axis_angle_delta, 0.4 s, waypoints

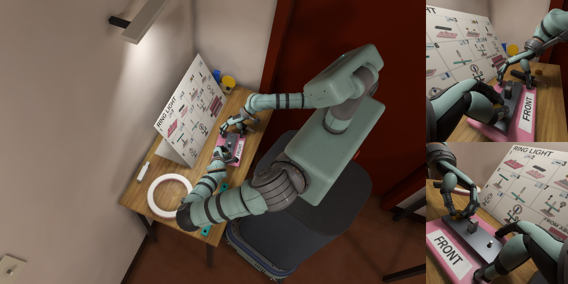R 381 -64 25, -23 35 -91, 80 60 3, 75, tips 16 -4 104, 20 83 105, 10 85 104. L 333 33 45, -19 -62 -77, -96 30 0, 9, tips 20 -31 102, 19 -49 103, 5 -57 105. Base. Camera -49 609 1364, 31 -38 -87, -77 -64 1

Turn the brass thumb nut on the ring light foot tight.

right position: -0.2 -0.1 -1.0; rotation: -0.70 0.72 0.02 1.5; gripper: 7.4; thumb: -0.3 0.0 0.0; index: 0.0 0.0 0.0; middle: -0.5 -0.2 0.1
left position: 0.1 0.4 -0.2; rotation: 0.80 0.54 0.27 0.4; gripper: 5.0; thumb: -1.1 2.7 0.1; index: 0.0 -1.9 0.2; middle: 0.0 -1.0 0.0
base: 0.0 0.0 0.0
